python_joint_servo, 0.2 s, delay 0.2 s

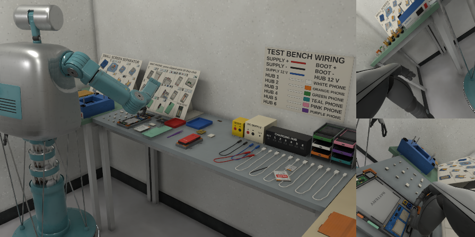R joints 38 42 -28 83 80 -77 -57, 491 -273 817, -5 -1 -100, 31 95 -2, 2, tips 18 34 107, 19 57 108, 7 45 64. L joints -66 -9 23 128 60 -29 -56, 80 305 720, 0 0 -100, -100 -1 0, 96, tips 15 12 123, 21 -106 124, 4 -106 125. Torso joints 297. Base. Camera -1157 -1361 1543, 83 42 -36, 45 -89 -1
right.servo_j([0.662, 0.728, -0.492, 1.453, 1.388, -1.350, -0.996])
right.gripper.move(0.002)
right.move_thumb(0.018, 0.034, 0.107)
right.move_index(0.019, 0.057, 0.108)
right.move_middle(0.007, 0.045, 0.064)
left.servo_j([-1.154, -0.163, 0.407, 2.240, 1.040, -0.505, -0.973])
left.gripper.move(0.096)
left.move_thumb(0.015, 0.012, 0.123)
left.move_index(0.021, -0.106, 0.124)
left.move_middle(0.004, -0.106, 0.125)
torso.move(0.297)
base.move(0.000, 0.000, 0.000)

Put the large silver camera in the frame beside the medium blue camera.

right.servo_j([0.663, 0.724, -0.494, 1.449, 1.386, -1.347, -0.998])
right.gripper.move(0.000)
right.move_thumb(0.018, 0.038, 0.105)
right.move_index(0.019, 0.054, 0.106)
